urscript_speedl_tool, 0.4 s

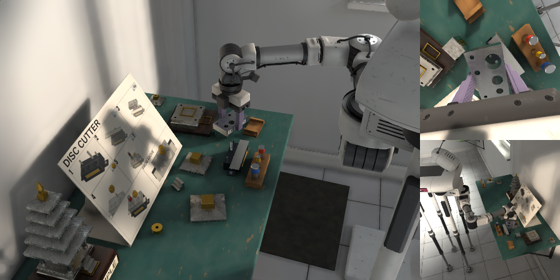R 38 894 1157, 0 100 1, 71 1 -70, 56. Base. Camera 1021, -2 64 77, 100 3 0

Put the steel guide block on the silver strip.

speedl(in_tool([-0.014, 0.062, 0.072, 0.01, -0.01, -0.96]), a=5)
rq_move(163)
set_base([0.000, 0.000, 0.000])
